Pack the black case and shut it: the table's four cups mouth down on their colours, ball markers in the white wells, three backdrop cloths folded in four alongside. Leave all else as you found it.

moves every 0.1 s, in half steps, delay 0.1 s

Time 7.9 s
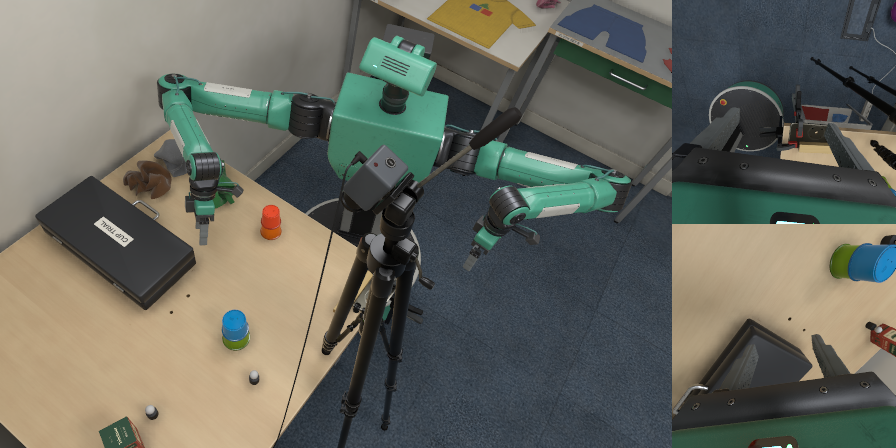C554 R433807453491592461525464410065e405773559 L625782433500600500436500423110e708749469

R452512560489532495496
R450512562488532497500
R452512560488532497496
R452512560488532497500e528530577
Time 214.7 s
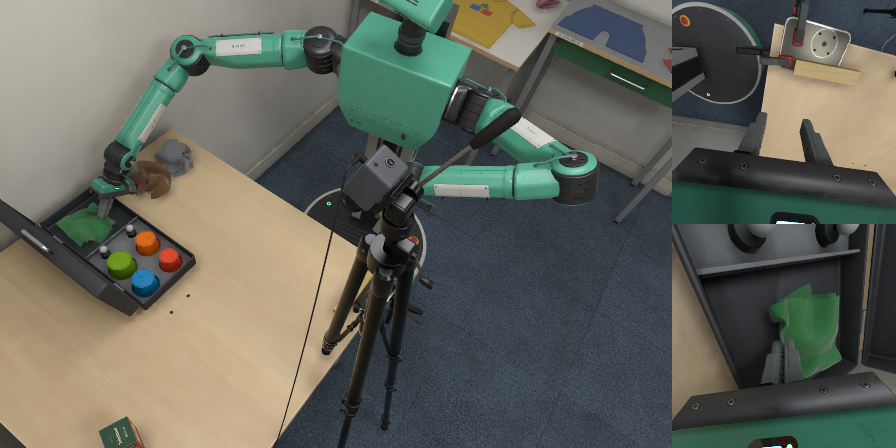C554 R347846489466582453453442433003e414755580 L561794460483599505446495416043e653702435

hold
R506496501503500497500
R507494504508500494500
R511492507510500492500
R514492512513498491500
R516492512515498489500
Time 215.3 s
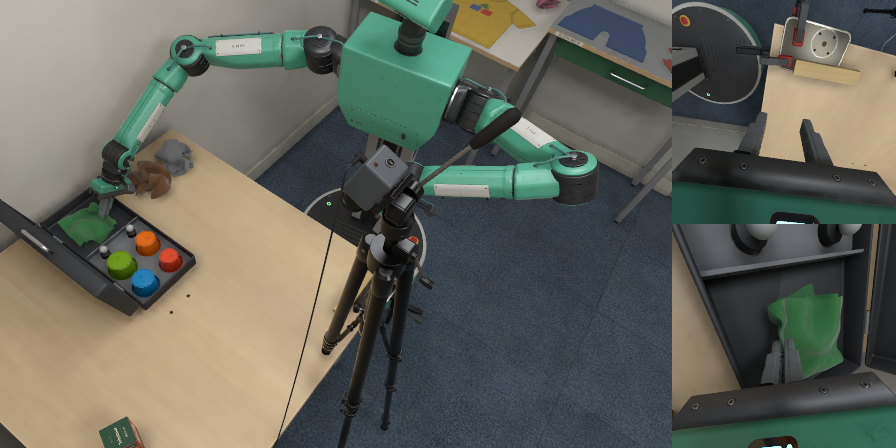C554 R349846490470586458451448430003e414754579 L561794460483599505446495416043e653702435

R514492512515500489500
R514494510517500488500
R516496512520500486500
R517498513520500486500
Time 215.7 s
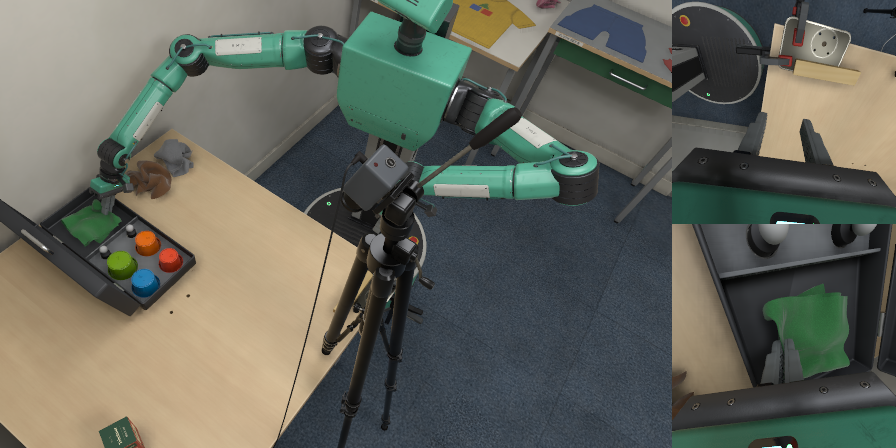C554 R351845492478592468448462424003e414753576 L561794460483599505446495416043e653702435

R517498515520500486500
R515500514517500488500
R510498509513500491500
R507498506507500496500
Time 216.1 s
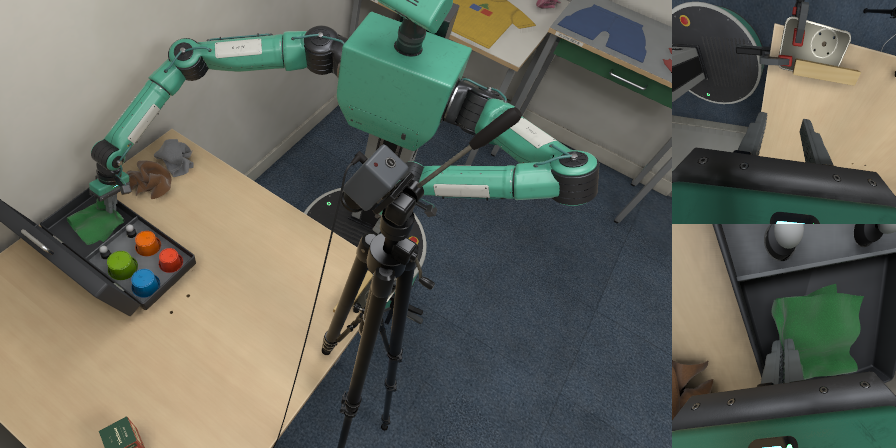C554 R354846495487597480445477420003e414753572 L561794460483599505446495416043e653702435

hold
hold
hold
R500490498
R497484495498500501500
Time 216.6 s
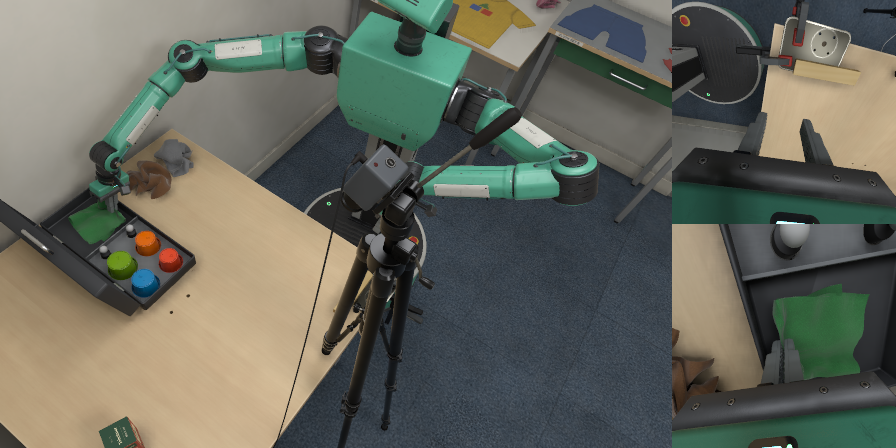C554 R354846495488598482445479419003e414753571 L561794460483599505446495416043e653702435

R494476492497502503500
R492470490495502505500
R491466487495500505500
R491468487495500505500
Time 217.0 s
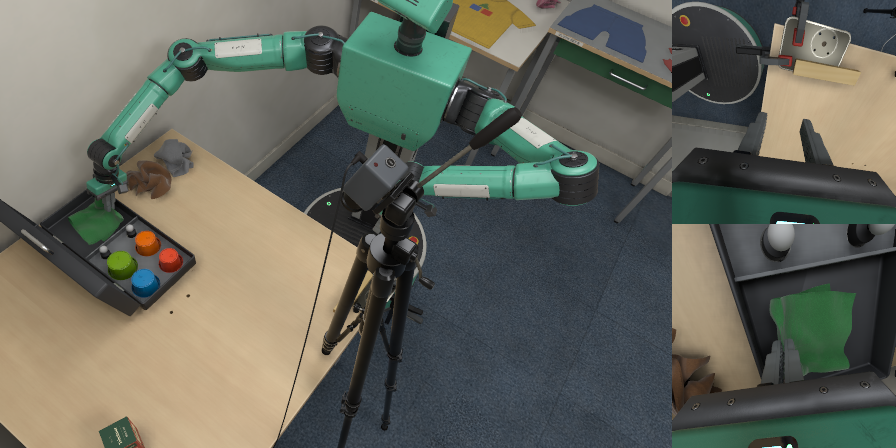C554 R353841493486597480444475421003e414752572 L561794460483599505446495416043e653702435

R491468487495500503500
R491468487495500503500
R489468487495500505500
R489468485495500505500
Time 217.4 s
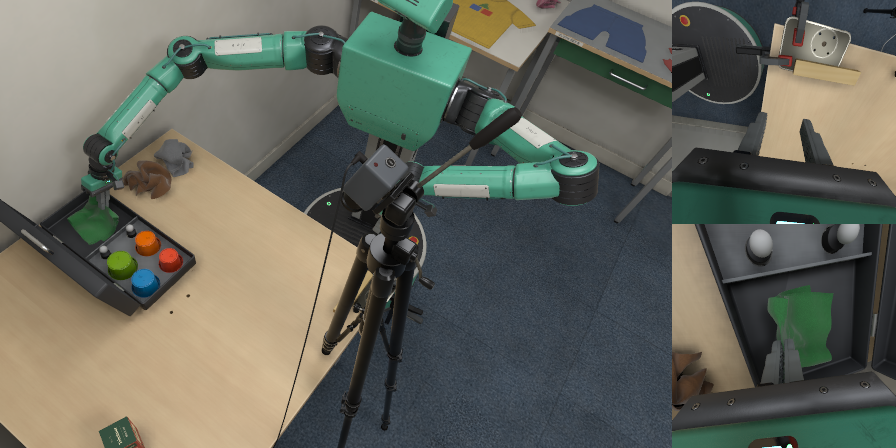C554 R350835490484596476445471421003e414750572 L561794460483599505446495416043e653702435

R490468483495500505500
R488468481493500504500
R486468480493500504500
R486470480495500505500
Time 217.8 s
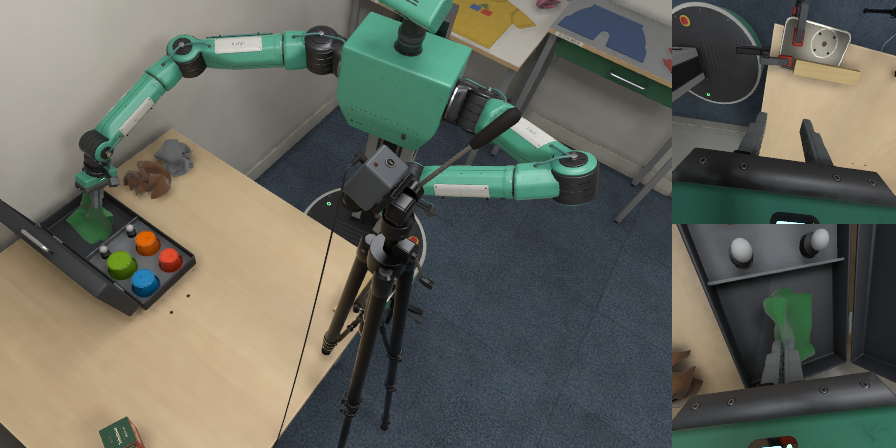C554 R347829486481594472446466423003e414749571 L561794460483599505446495416043e653702435

R486470480495500505500e500488475
R487468478495500503500e502488474
R487468478495500503500e503498478
R486470480495502505500e502504482
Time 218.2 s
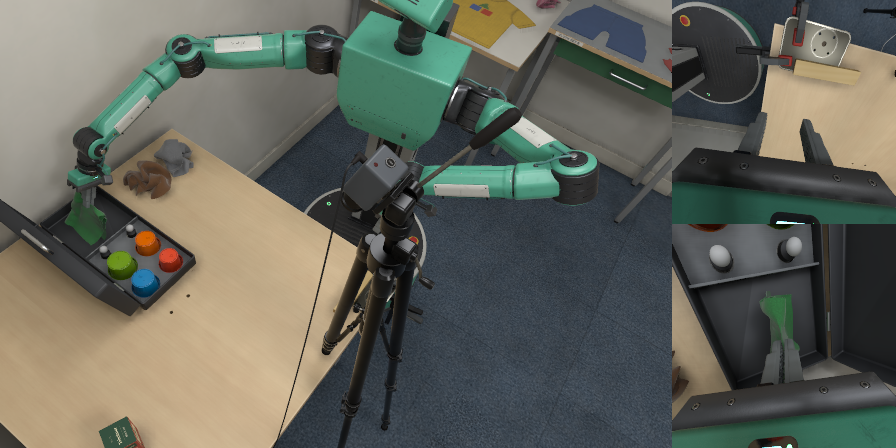C554 R344823481479593469447462424003e414747567 L561794460483599505446495416043e652701435

R486468480495502505500e503498480
R488468481495500505500
R492474484495500503500
R493480488497500503500
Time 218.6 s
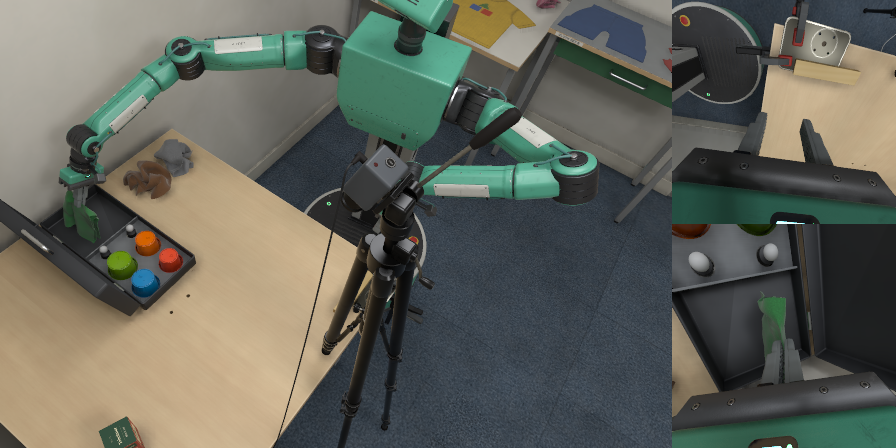C554 R341817477476591466448458426003e414746565 L561794460483599505446495416043e652701435

hold
hold
hold
hold
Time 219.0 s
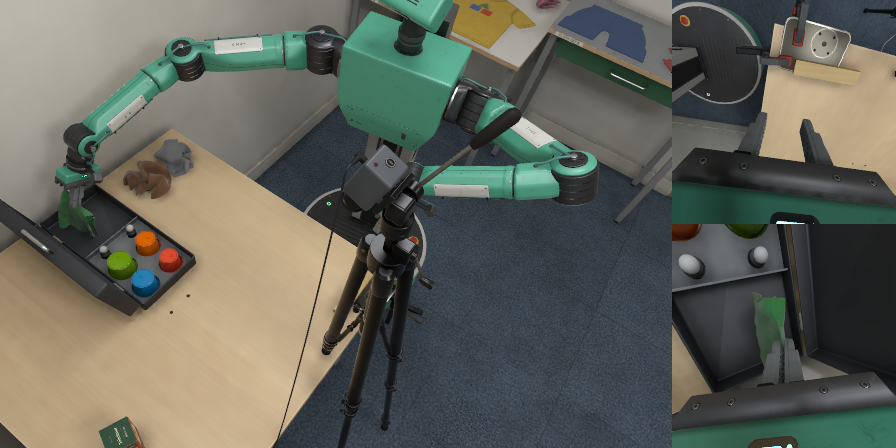C554 R340816476475590465448457426003e414746564 L561794460483599505446495416043e652701435

hold
hold
R502496500498500500500
hold
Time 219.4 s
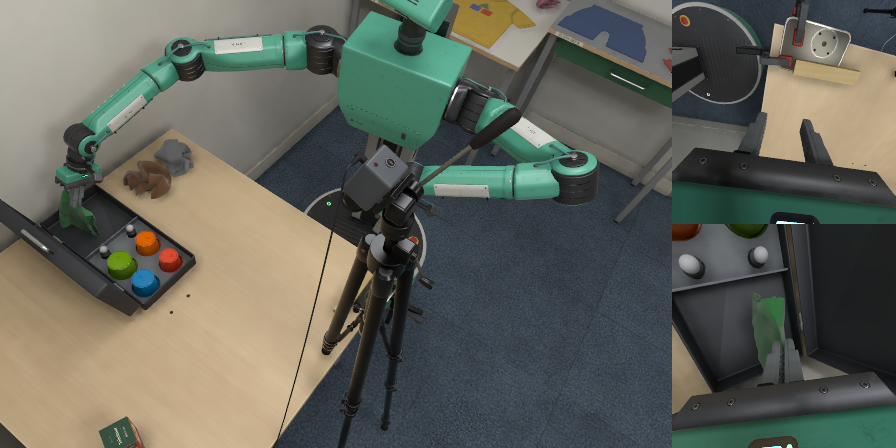C554 R340816476475590465448457426003e414746564 L561794460483599505446495416043e652701435

hold
hold
hold
hold
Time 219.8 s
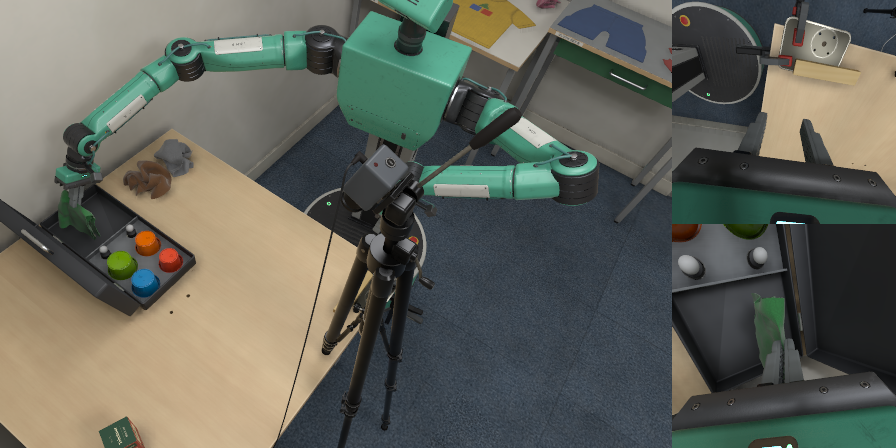C554 R339816476475590464448456427003e414746564 L561794460483599505446495416043e652701435

hold
hold
hold
hold
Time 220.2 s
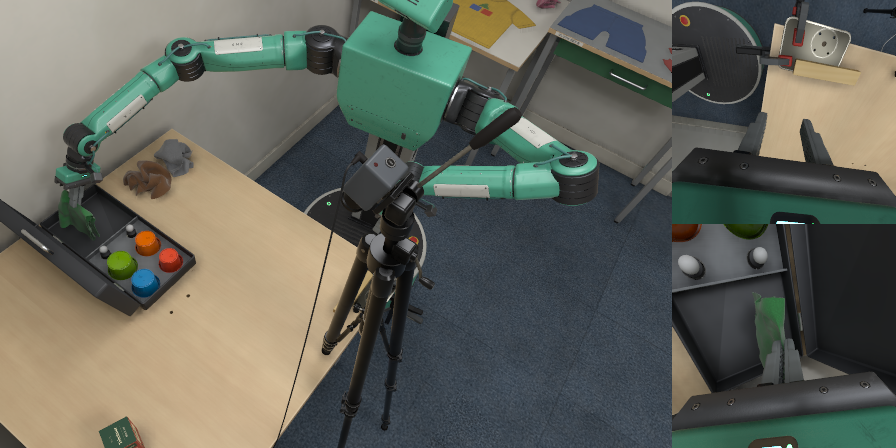C554 R339816476475590464448456427003e414746564 L561794460483599505446495416043e652701435

hold
hold
hold
hold
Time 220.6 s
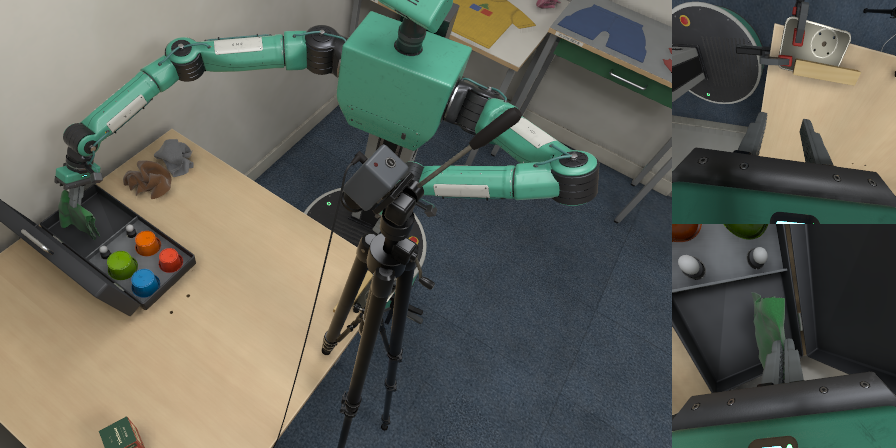C554 R339816476475590464448456427003e414746564 L561794460483599505446495416043e652701435

hold
hold
hold
R500494494497500503500
R493492486495500505500
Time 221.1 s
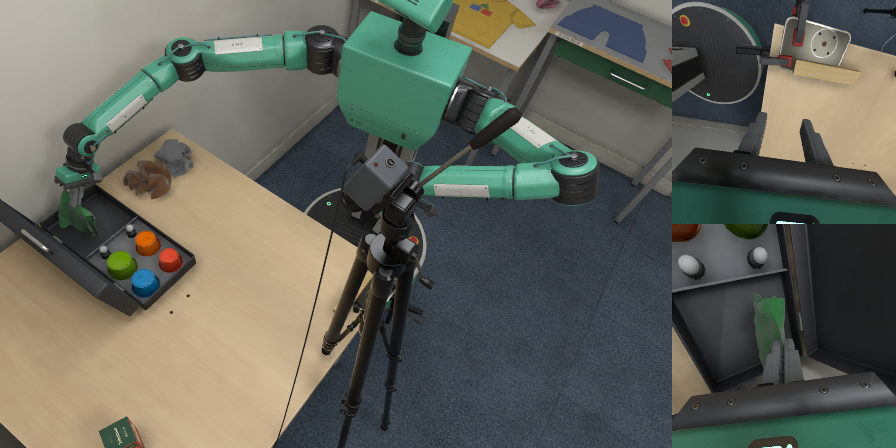C554 R339816476475590464448456427003e414746564 L561794460483599505446495416043e652701435

R487490476490500506500
R485488469488498507500
R484488467487498509500
R485488469487500509500
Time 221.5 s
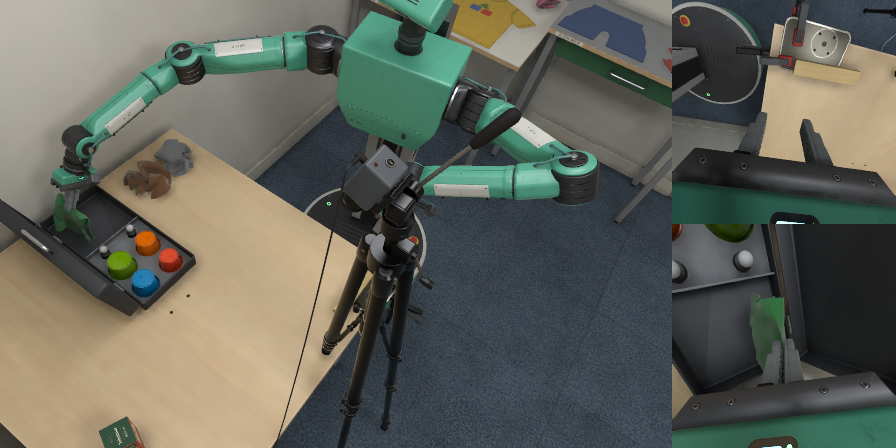C554 R336815470471586458451449429003e415748560 L561794460483599505446495416043e652701435

R487498476490500508500
R493506486493500504500
R498516491
R500520498
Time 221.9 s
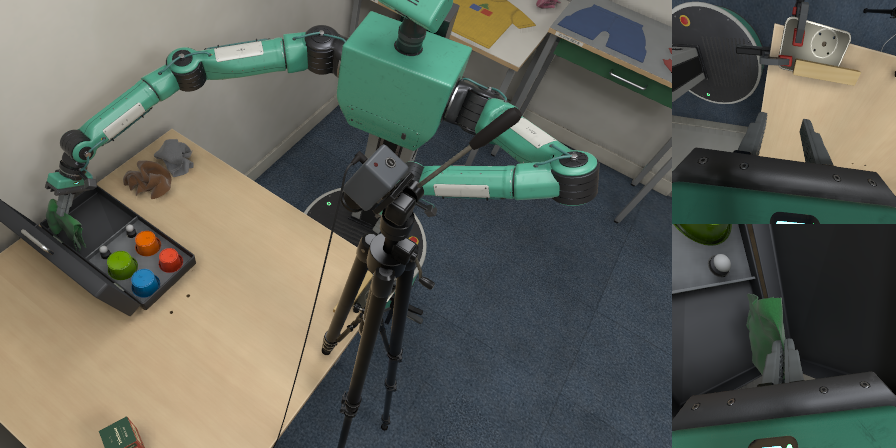C554 R333815466468582452453443433003e416751556 L561794460483599505446495416043e652701435

R503522503500500502500
R505518505
R508512508
R512508511
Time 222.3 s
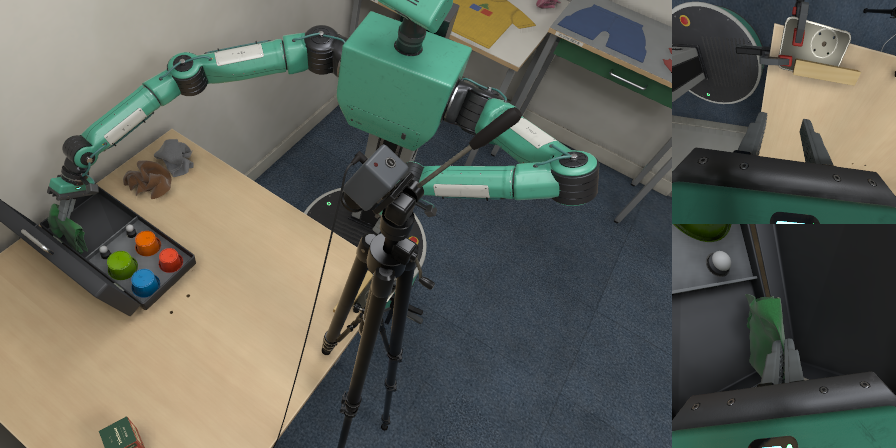C554 R333820466467582452453442433003e416753556 L561794460483599505446495416043e652701435

R513506514
R513504516
R516502518502500499500
R517502521
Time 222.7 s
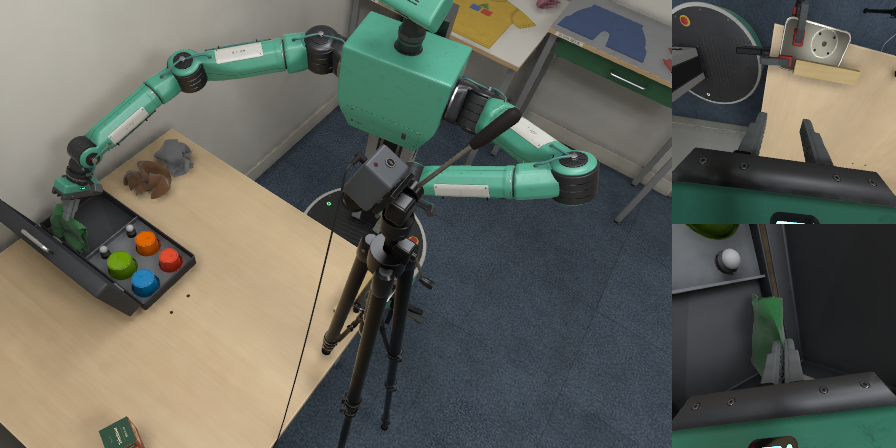C554 R335822468467582452453442433003e415752561 L561794460483599505446495416043e652701435

R516500520502500499500
R516500520502500499500
R516498520503500497500
R517500521
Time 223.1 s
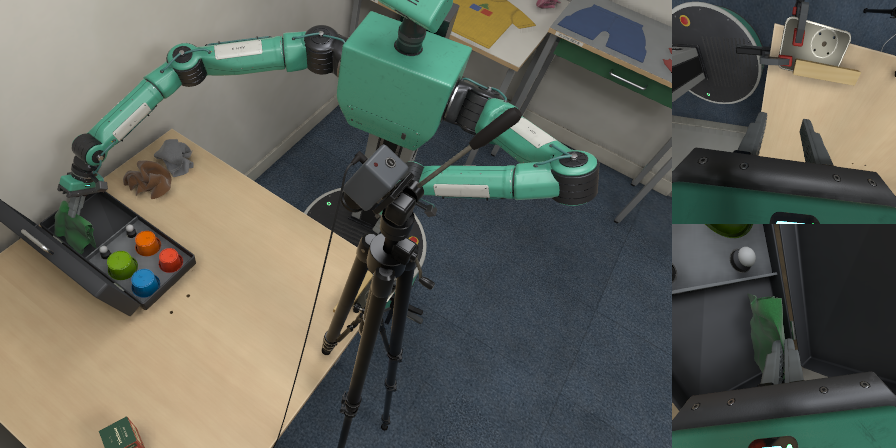C554 R338823472468583454452444432003e414751566 L561794460483599505446495416043e652701435

R515500522502500499500
R516504520504500499500
R516506518505500497500
R516510518505500497500
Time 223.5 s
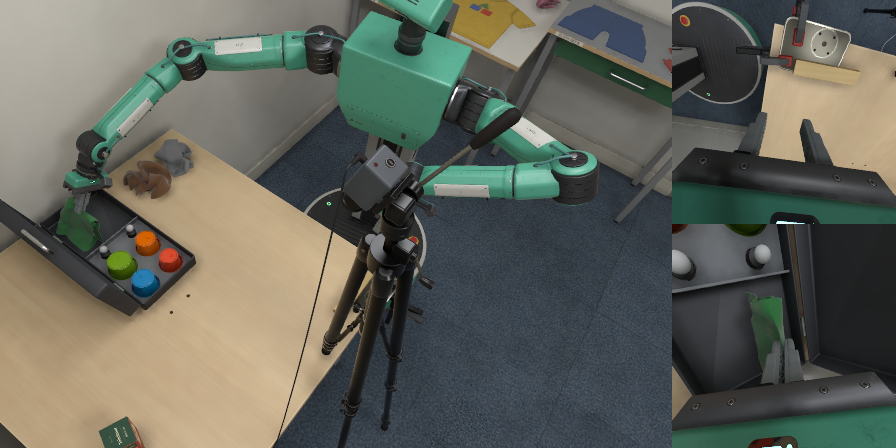C554 R341824477470585456452447430003e414750571 L561794460483599505446495416043e652701435

R514512518505500497500
R514514518505500497500
R514516518503500497500
R514516518503500497500
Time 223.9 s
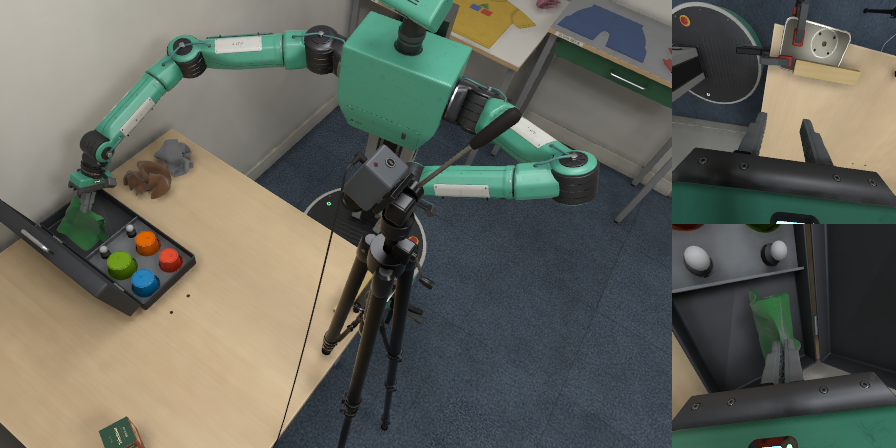C554 R343827480472587459450450429003e414750573 L561794460483599505446495416043e652701435

R514514518505500497500
R515514516505500497500
R515514516505500497500
R515514516505500497500
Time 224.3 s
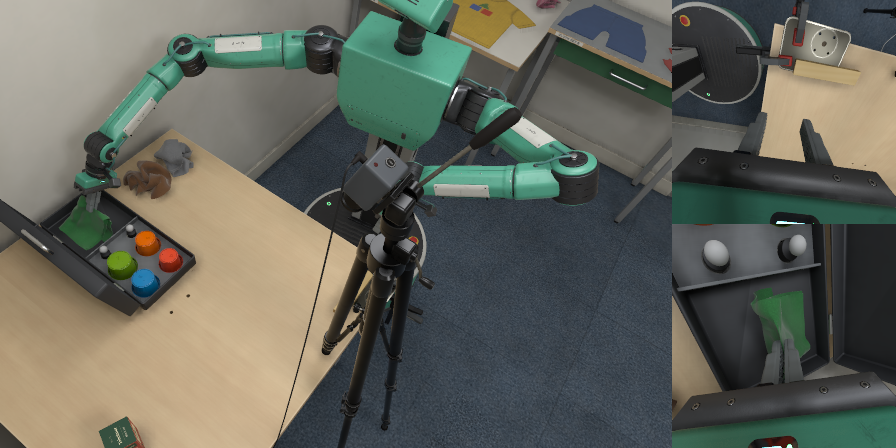C554 R346832483474589462449454427003e414751575 L561794460483599505446495416043e652701435

R514514518505500497500
R514516518505500497500
R513516516505500495500
R511514513505500495500
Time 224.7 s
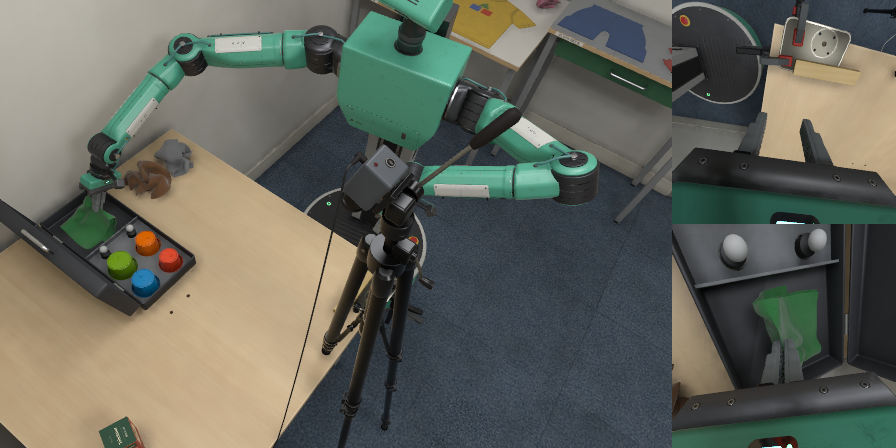C554 R348835487476590465448457426003e414751576 L561794460483599505446495416043e652701435

R511514513507500496500e501498488
R511516513507500496500
R511514513505500495500
R513516516505500495500
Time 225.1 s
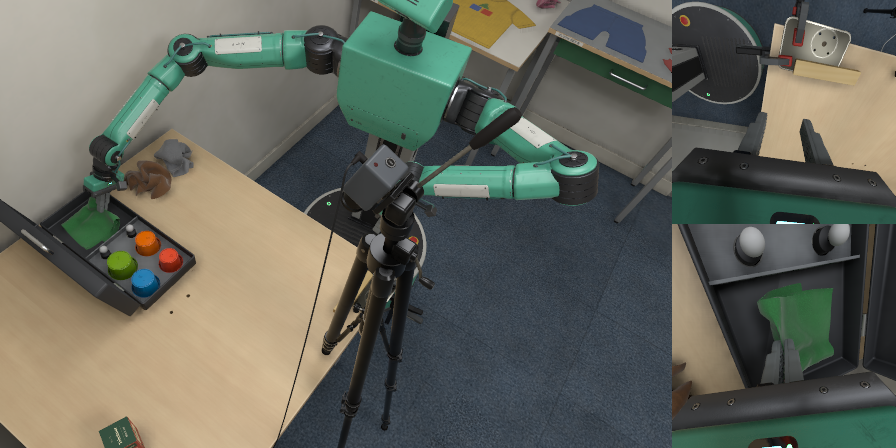C554 R350839489479593469447463424003e414751575 L561794460483599505446495416043e652701435

R511516515507500498500
R511516513507500496500
R511516513507500496500
R511514513507500496500
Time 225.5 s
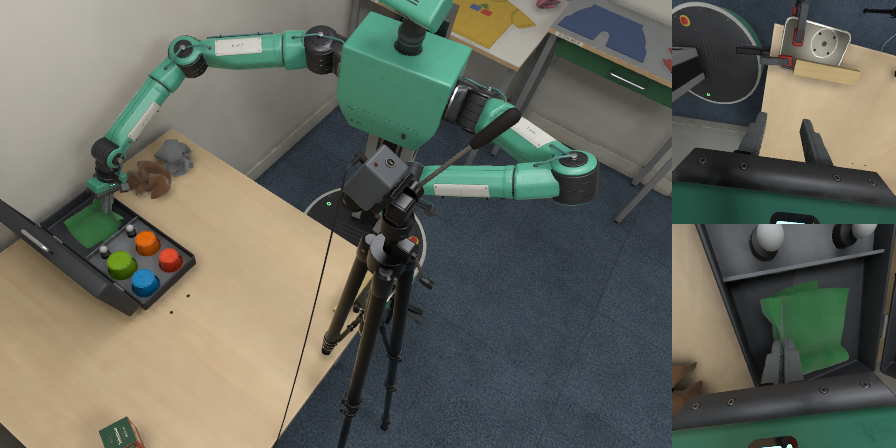C554 R352843492482595473446468422003e414752574 L561794460483599505446495416043e652701435

R510512511
R508508508502500499500
R507504506502500499500
hold
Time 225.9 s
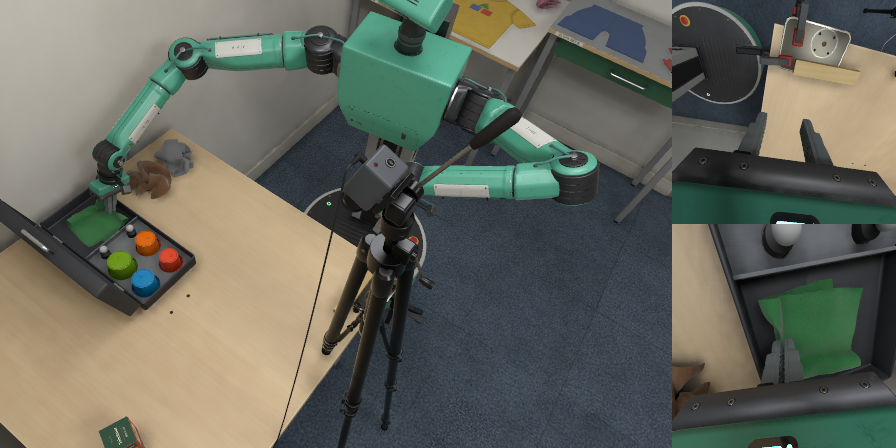C554 R353846494484596476445472421003e414753573 L561794460483599505446495416043e652701435

hold
R501496502
hold
hold
hold
R501496502
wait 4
R500488498
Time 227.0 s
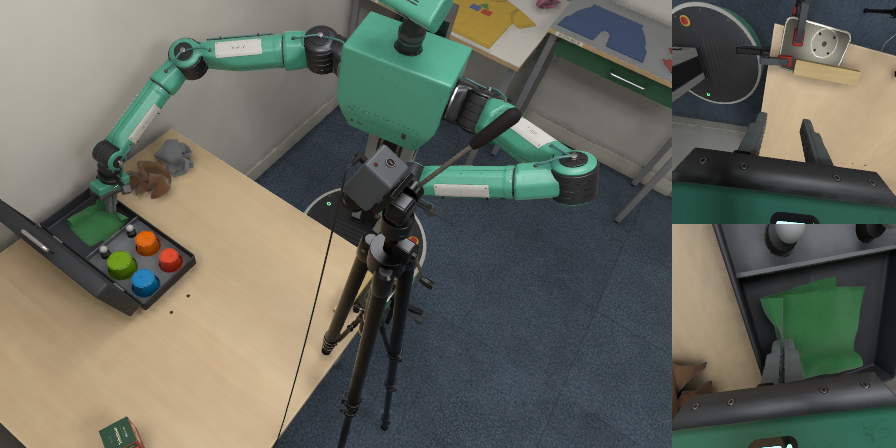C554 R353846494484596477445472421003e414753573 L561794460483599505446495416043e652701435

R498476493
R494464490
R493456488
R493452486
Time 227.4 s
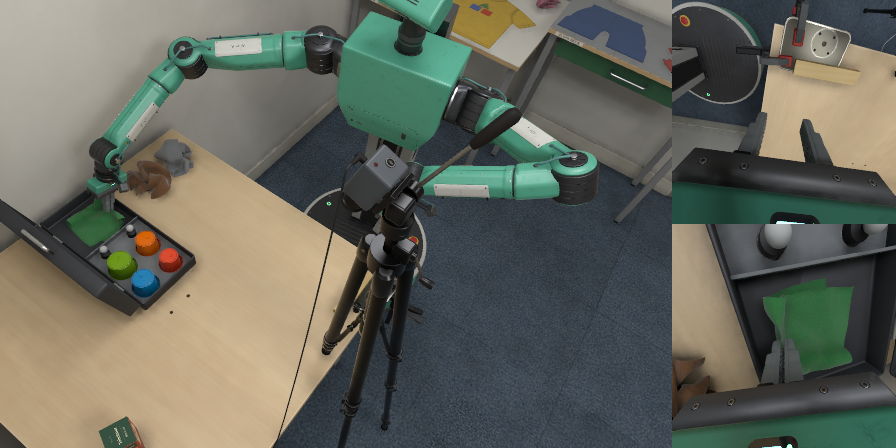C554 R352840492484596477445472421003e414751573 L561794460483599505446495416043e652701435

R493452486
R493452486
R495452488
R497446489
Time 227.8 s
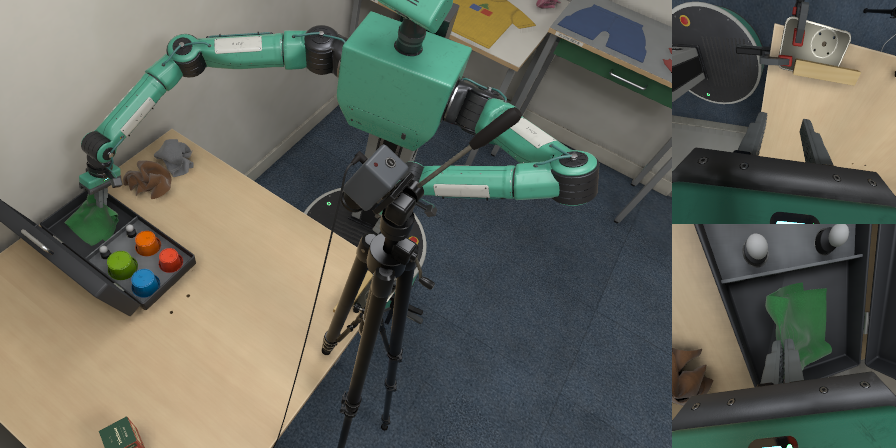C554 R350831489484596477445472421003e414748572 L561794460483599505446495416043e652701435

R499440489
R500436490
R500436492
R500436490
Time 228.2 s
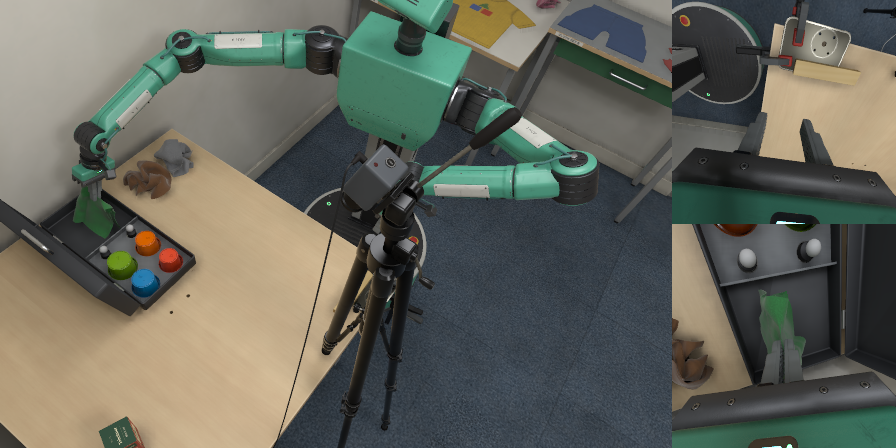C554 R349819487484596477445472421003e413744573 L561794460483599505446495416043e652701435

R502436490
R506442491
R515450491502500500500
R541460485502500499500e500480502
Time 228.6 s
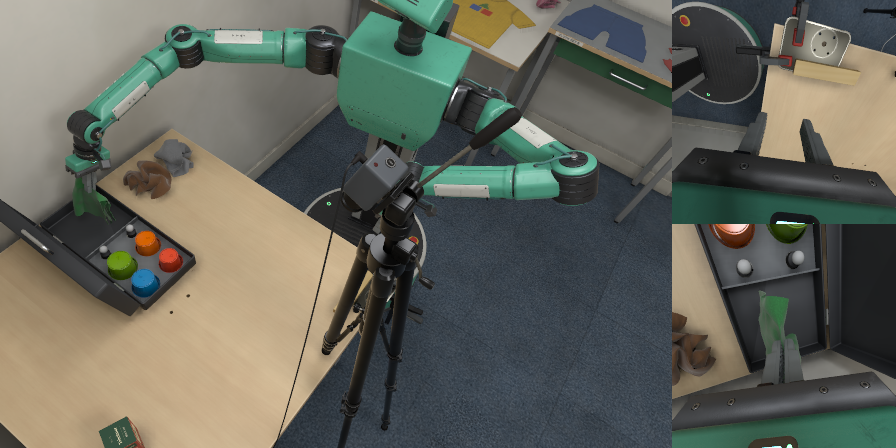C554 R350807485484596477445472421003e413741573 L561794460483599505446495416043e652701435

R568472482505500497500e500480508
R587482481505500497500e500486510
R596490481505500497500e500494508
R598494479505500497500e501496502
